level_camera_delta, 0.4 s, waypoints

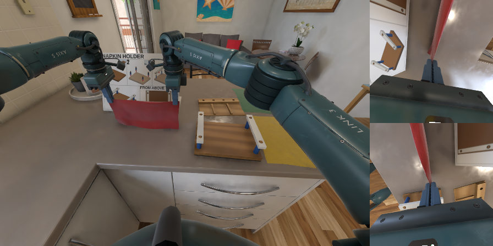R -39 281 480, 0 100 6, 4 -6 100, 2. L -310 281 496, 0 100 7, -5 7 -100, 2. Base. Head -5 40. Camera 1327, 0 64 77, 100 0 0

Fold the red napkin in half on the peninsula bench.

R498533439512500500501 L497534440512500500502 B500500500
